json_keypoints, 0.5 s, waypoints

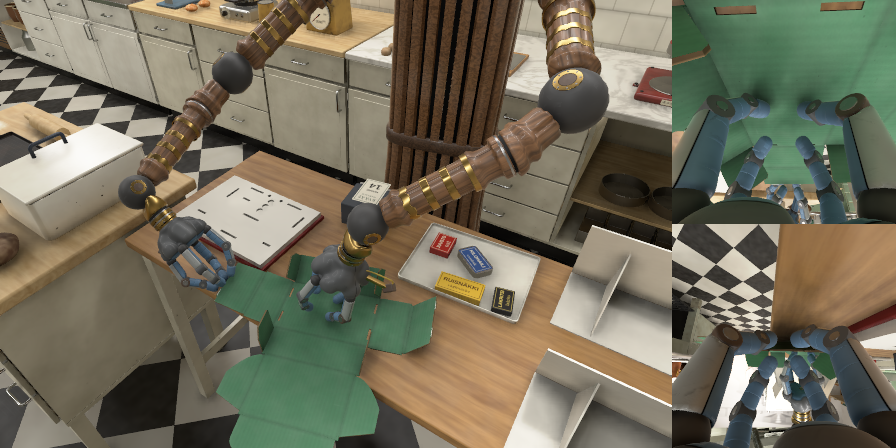R 760 -322 50, 7 74 -67, -71 51 49, 32, tips 0 -26 179, 25 0 179, 0 26 179, -26 0 179. L 715 -64 30, 4 -36 -93, 62 74 -26, 54, tips 0 36 178, 38 0 179, 0 -37 179, -37 0 179. Base. Camera 1333 275 863, -69 -33 -65, -41 91 -3
{"right": {"points": [751.4, -411.3, 129.9, 778.5, -335.5, 37.2, 741.6, -309.0, 62.7], "thumb": [0.0, -26.1, 178.7], "index": [25.5, -0.1, 178.8], "middle": [0.2, 25.5, 178.6], "ring": [-26.5, 0.2, 179.2]}, "left": {"points": [709.7, -20.5, 142.0, 737.9, -36.8, 20.8, 691.8, -91.4, 39.9], "thumb": [0.0, 36.4, 178.2], "index": [37.6, -0.1, 178.8], "middle": [-0.1, -37.2, 179.0], "ring": [-37.0, 0.1, 178.8]}, "base": [0.0, 0.0, 0.000]}

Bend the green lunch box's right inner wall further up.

{"right": {"points": [747.3, -378.1, 119.8, 774.4, -302.1, 27.2, 737.5, -275.8, 52.7], "thumb": [0.0, -25.8, 179.1], "index": [26.2, -0.2, 179.1], "middle": [0.4, 25.7, 178.9], "ring": [-26.6, -0.1, 179.2]}, "left": {"points": [707.2, -17.9, 131.3, 739.2, -30.7, 8.3, 684.7, -95.2, 32.1], "thumb": [0.0, 49.2, 182.1], "index": [44.6, -1.0, 181.8], "middle": [-0.1, -37.3, 178.9], "ring": [-37.1, 0.1, 178.8]}, "base": [0.0, 0.1, 0.000]}
